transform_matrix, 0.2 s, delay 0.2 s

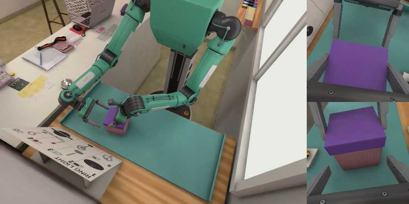R 651 -139 87, -26 80 -54, 95 32 1, 110. L 630 -71 118, 19 -57 -80, -95 -33 1, 106. Base. Camera 924 301 900, -52 -26 -82, -52 85 6
right matrix: -0.181 0.947 -0.264 0.651 0.513 0.320 0.797 -0.139 0.839 0.009 -0.544 0.087; gripper: 0.110
left matrix: 0.265 -0.945 0.191 0.630 -0.757 -0.326 -0.566 -0.071 0.597 0.005 -0.802 0.118; gripper: 0.106
base: 0.000 0.000 0.000

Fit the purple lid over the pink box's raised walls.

right matrix: -0.220 0.947 -0.233 0.652 0.629 0.320 0.708 -0.143 0.746 0.009 -0.666 0.107
left matrix: 0.265 -0.945 0.190 0.631 -0.757 -0.327 -0.566 -0.070 0.597 0.006 -0.802 0.107; gripper: 0.104
